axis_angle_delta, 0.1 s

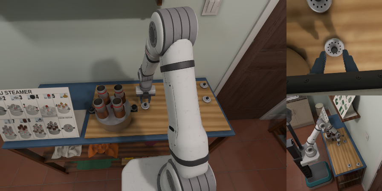R 521 78 73, 0 0 -100, -5 -100 0, 38. Base. Camera 0 142 753, 64 -6 -77, -10 -100 0

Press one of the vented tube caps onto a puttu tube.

position: 0.0 0.0 -1.2; rotation: -0.71 -0.60 -0.36 0.1
base: 0.0 0.0 0.0
